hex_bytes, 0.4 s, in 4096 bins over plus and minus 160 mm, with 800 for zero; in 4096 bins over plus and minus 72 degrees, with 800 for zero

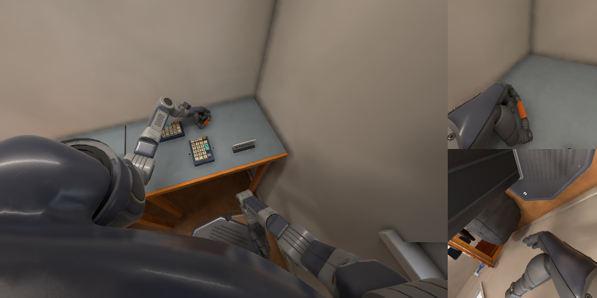R 167 782 -49, 34 -27 -90, 12 96 -24, 96, tips 15 -12 123, 21 106 124, 4 106 125, -13 107 122, -28 104 102. L -88 637 541, 51 82 -27, -47 1 -88, 19, tips 17 -23 107, 17 -70 108, 7 -45 63, -10 -42 56, -22 -42 51. Base. Camera 1438, 0 86 52, 100 0 0

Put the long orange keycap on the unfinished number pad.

80080080080080080000080080080080080080080080080080080080080080080080B7FF7977F65F57FBF49800800800800800800800800800800800800800800800800800800
